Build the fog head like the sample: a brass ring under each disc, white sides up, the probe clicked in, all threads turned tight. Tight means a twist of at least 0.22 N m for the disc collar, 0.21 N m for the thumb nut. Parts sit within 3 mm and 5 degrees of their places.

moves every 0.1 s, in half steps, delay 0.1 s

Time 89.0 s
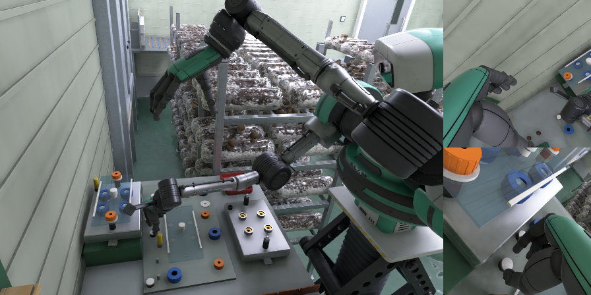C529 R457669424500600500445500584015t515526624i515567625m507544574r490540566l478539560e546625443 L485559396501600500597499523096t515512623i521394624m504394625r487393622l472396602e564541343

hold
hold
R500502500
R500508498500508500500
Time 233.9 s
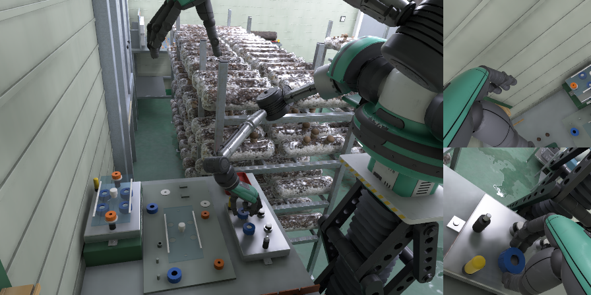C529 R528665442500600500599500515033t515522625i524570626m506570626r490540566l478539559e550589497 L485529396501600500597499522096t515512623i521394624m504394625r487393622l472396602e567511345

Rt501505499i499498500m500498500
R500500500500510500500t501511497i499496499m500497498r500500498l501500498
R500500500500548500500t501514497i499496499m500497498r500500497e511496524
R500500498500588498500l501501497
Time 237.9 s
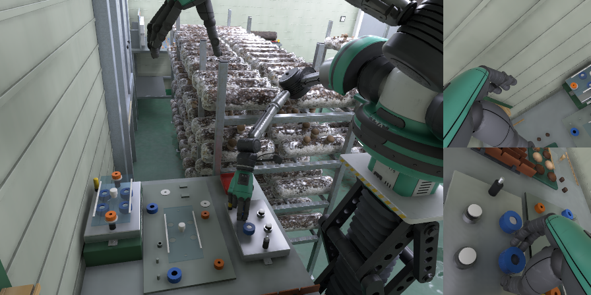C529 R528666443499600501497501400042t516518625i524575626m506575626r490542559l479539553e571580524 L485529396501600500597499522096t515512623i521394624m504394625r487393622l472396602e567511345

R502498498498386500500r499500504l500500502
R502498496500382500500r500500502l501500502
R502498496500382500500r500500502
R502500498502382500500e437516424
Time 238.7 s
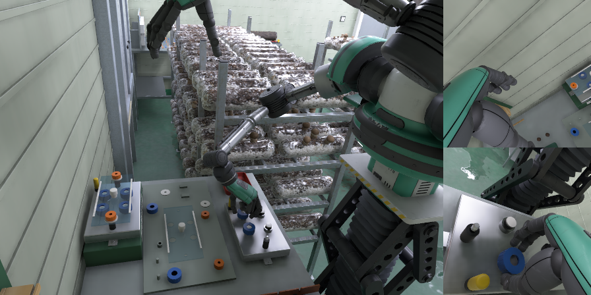C529 R528665442500600499600500508041t516519625i524575626m506575626r490540566l479539559e550589498 L485529396501600500597499522096t515512623i521394624m504394625r487393622l472396602e567511345

R502500500502484500500
hold
hold
hold
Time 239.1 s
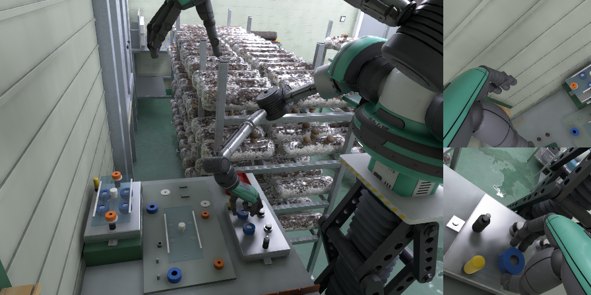C529 R528665442500600500599500515041t516519625i524575626m506575626r490540566l479539559e550589497 L485529396501600500597499522096t515512623i521394624m504394625r487393622l472396602e567511345

Rt499504500i500497500m500497500
Rt499506500i500494500m500495500
R500500500500502500500t500506500i500494500m500495500
R500500500500504500500t500501500i500494500m500495500
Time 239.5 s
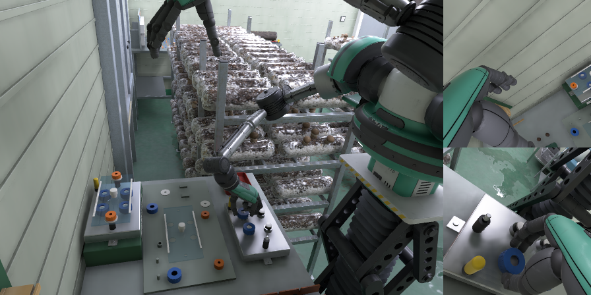C529 R528665442500600500599500515035t515521625i524571626m506571626r490540566l479539559e550589497 L485529396501600500597499522096t515512623i521394624m504394625r487393622l472396602e567511345

Rt500503499i500497500m500497500
R502500500500510500500t500509498i500497499m500497499
R500500500500548500500t501515497i499495498m500496498r500500497l500501498
R500500498500588500500t502518496i499493498m500494497l501500497
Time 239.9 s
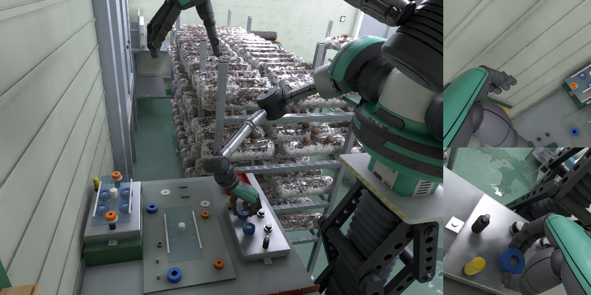C529 R528666442500600500600500507032t515522625i524568626m506569626r490540566l479539559e551589499 L485529396501600500597499522096t515512623i521394624m504394625r487393622l472396602e567511345

R502500498500610500500r500500497l501501497e544492566
R502500500498616500500t502514497i499494499r500500497l501501498
R502500500498616498500t502516496i499493498r500500497l500500498
R502500498498616498500r500500497l500500498
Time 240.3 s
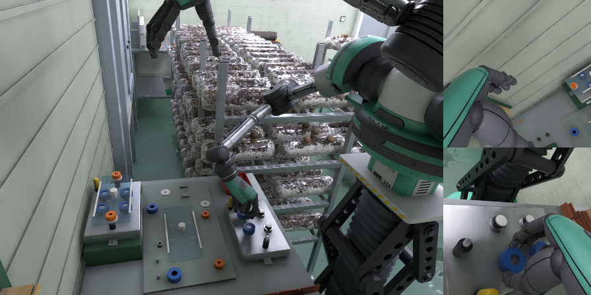C529 R528666442500600501576501435031t514523624i524569625m506569625r490540562l479540556e561587513 L485529396501600500597499522096t515512623i521394624m504394625r487393622l472396602e567511345

R502500498500616500500t504516496r500500497l500500498
R500500500500614500500l500501498e549456563
R502500500498602500500
R502500500498588500500m500493498r500501498l500501498e536478533
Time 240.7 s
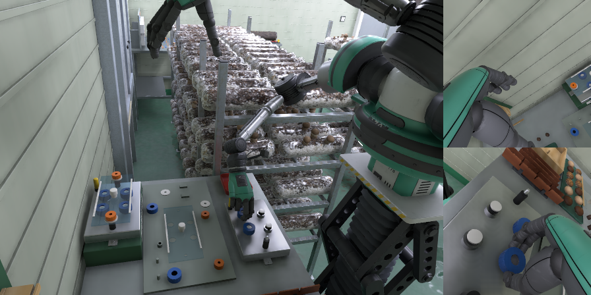C529 R528666443500600501497501400030t515524624i524569625m506569625r490540559l479541553e571580525 L485529396501600500597499522096t515512623i521394624m504394625r487393622l472396602e567511345

R502498498498580500500e546502522
R502498496500578500500e561528512
R502498496500578500500r499501499l500501499
R502498496500584500500e576560489
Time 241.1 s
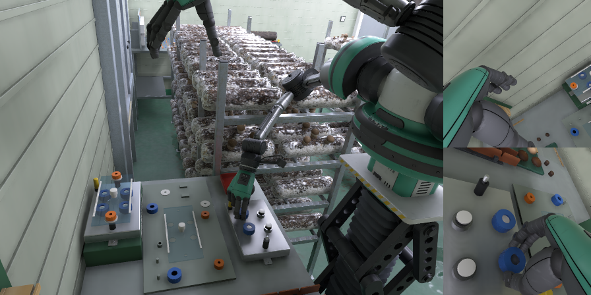C529 R528666443501600501444501417030t514524624i524569625m506569625r490541557l478541551e582583527 L485529396501600500597499522096t515512623i521394624m504394625r487393622l472396602e567511345

R500498496500596502500
R498498498500610502500t505516497r500502499
R498496500502618502500
R498496502502606500500
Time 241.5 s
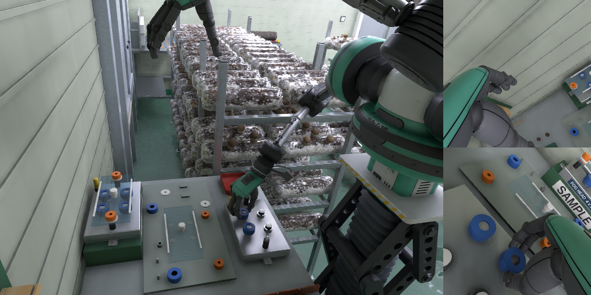C529 R528666443501600499406501466031t514523624i524568625m506569625r490542556l478542551e602603516 L485529397501600500597499522096t515512623i521394624m504394625r487393622l472396602e567511345

R498496500502564500500
hold
R498498500
hold
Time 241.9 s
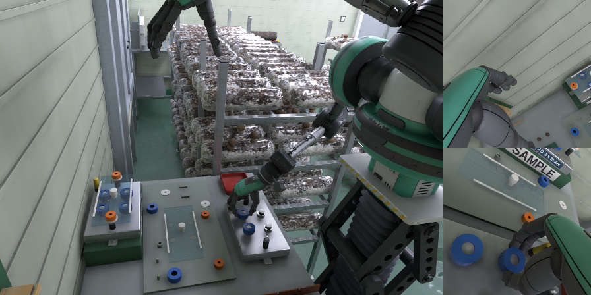C529 R528666443501600500400501505031t515523625i524569625m506569625r490543556l478542551e607609508 L485529396501600500597499522096t515512623i521394624m504394625r487393622l472396602e567511345

R498496500502486502500t502511498i499495499m500496499
R498498498502444502500t500503500i500499500m500499500
R500498496500404500500t499500500i500501500m500501500e428414594
R502500496500386500500t499499500i500502500m500502500
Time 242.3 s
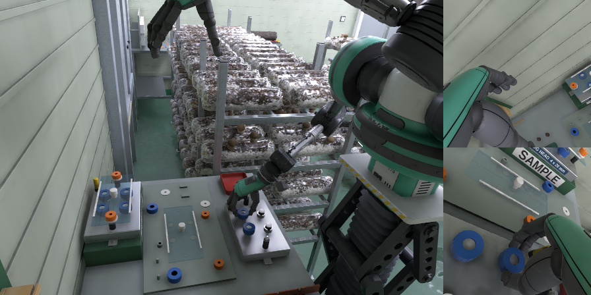C529 R528666443500600501402500479032t516522625i524569625m506569625r490543556l478542551e600601518 L486529396501600500597499522096t515512623i521394624m504394625r487393622l472396602e567511345

R502500498498388500500t499499500i500502500m500502500
R500500502498402500500t499498500i500503500m500502500
R500498502498414500500t499496500i500503500m500504500
R500500502500420500500t499496499m500502500e427448501
